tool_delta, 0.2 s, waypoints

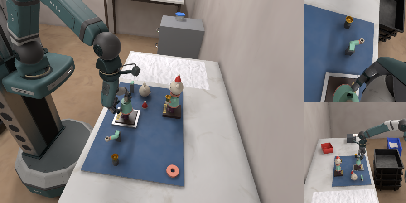R -74 463 502, 41 80 44, -53 60 -60, 30, tips 15 11 124, 15 69 124, 7 44 70. Camera 554, 5 66 75, 100 -7 0

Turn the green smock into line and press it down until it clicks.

R499507513500499500488t501513500i500498500m500500500
